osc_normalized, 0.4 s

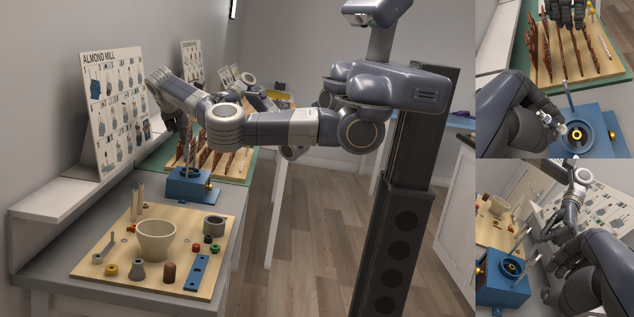R 471 -283 216, 22 48 -85, 31 79 53, 20, tips 15 30 124, 21 64 125, 4 64 125, -12 65 122, -28 67 109. L 534 -109 185, -37 -9 -93, -23 97 0, 0, tips 2 -39 122, 17 -50 125, 6 -45 63, -10 -43 56, -22 -42 50. Base. Camera 272 1210 549, 7 -95 -29, -99 -11 13

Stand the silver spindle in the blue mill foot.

[0.000, -0.003, -0.001, 0.000, 0.000, 0.000, 0.59, 0.000, 0.000, 0.000, 0.000, 0.000, 0.000, 0.000, 0.000, 0.000, 0.000, 0.000, 0.000, 0.000, 0.000, 0.000, -0.071, -0.048, -0.108, -0.001, 0.004, -0.320, 1.00, 0.000, 0.000, 0.000, 0.000, 0.000, 0.000, 0.000, 0.000, 0.000, 0.000, 0.000, 0.000, 0.000, 0.000, 0.000, 0.000, 0.000, 0.000]
